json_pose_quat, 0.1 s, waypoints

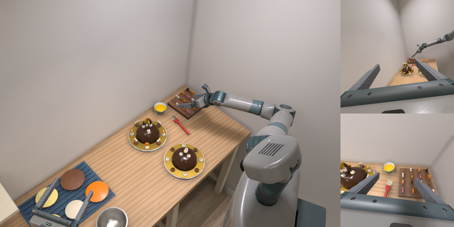R 516 -733 1049, 74 -23 -63, -39 -91 -12, 128. L 684 133 1337, 11 -99 -7, -99 -10 -8, 128. Base. Camera 207 482 2342, 21 -63 -75, -93 -37 5
{"right": {"position": [0.516, -0.733, 1.049], "rotation": [0.033, 0.879, -0.204, 0.430], "gripper": 0.128}, "left": {"position": [0.684, 0.133, 1.337], "rotation": [0.435, 0.524, -0.511, 0.524], "gripper": 0.128}, "base": [0.000, 0.000, 0.000]}

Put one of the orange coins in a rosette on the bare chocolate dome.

{"right": {"position": [0.503, -0.746, 1.040], "rotation": [0.060, 0.885, -0.185, 0.422]}, "left": {"position": [0.684, 0.134, 1.336], "rotation": [0.435, 0.524, -0.511, 0.525]}, "base": [-0.001, 0.000, 0.000]}
